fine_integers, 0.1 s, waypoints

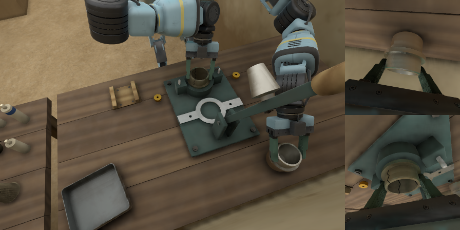R 440 -52 67, 46 -19 -87, 40 92 1, 73. L 808 90 54, 75 -16 -65, 21 98 0, 74. Base. Camera 854 -270 602, -47 11 -88, 30 95 -4
43959,-5230,6686,5349,25697,-1301,7322,80760,9018,5398,2410,22632,-1102,7358,0,0,0

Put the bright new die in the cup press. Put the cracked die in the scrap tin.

43959,-5230,7686,5429,25691,-1332,6301,80760,9018,6198,2538,22674,-1181,6363,42,-21,2
